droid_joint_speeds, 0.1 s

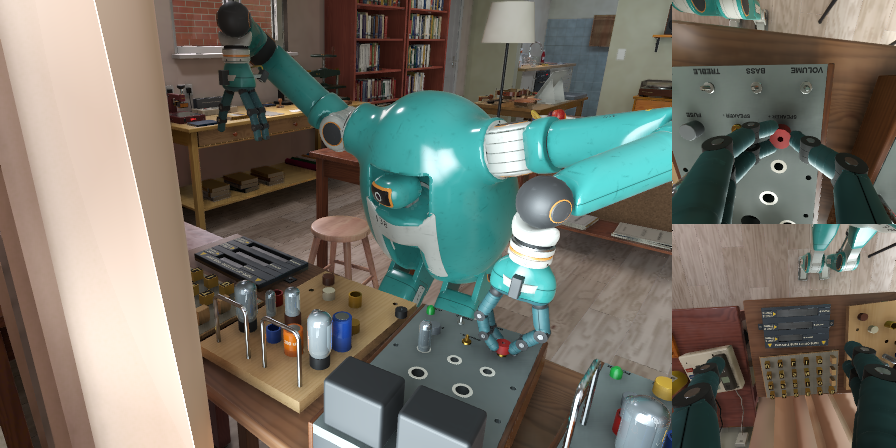R joints 19 128 37 111 133 -98 -46, 363 -299 321, 0 0 -100, 0 100 0, 126, tips 0 -75 146, 12 74 147, -12 74 147. L joints 116 108 -99 119 -77 71 127, 408 388 82, 1 -8 -100, -8 99 -8, 10, tips 0 13 144, 12 -14 146, -12 -14 146. Torso joints 388. Base. Camera 1057 604 520, -70 -61 -36, -66 75 1

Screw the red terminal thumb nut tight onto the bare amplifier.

[0.01, -0.01, 0.00, 0.00, 0.00, 0.00, 0.00, 0.00, 0.000, 0.000, 0.000, 0.000, 0.000, 0.000, 0.000, 0.000, 0.000, -0.13, -0.12, 0.15, -0.13, 0.08, 0.16, -1.87, 1.00, 0.000, 0.000, 0.000, 0.000, 0.000, 0.000, 0.000, 0.000, 0.000, 0.000, 0.000, 0.000, 0.00]
